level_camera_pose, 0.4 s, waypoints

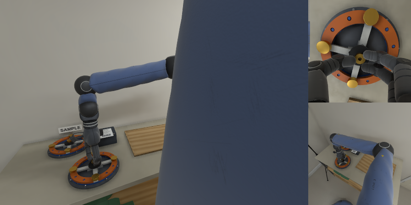R -289 441 567, -2 100 -2, -58 0 81, 13, tips 0 -20 158, 15 17 161, -15 15 160. Base. Camera 491, 0 26 97, 100 1 0
R428610392498600498442500581013t500500500i500500500m500500500 B500500500

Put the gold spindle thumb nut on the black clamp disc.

R428611392499600499408500539024t500495500i500505500m500506500
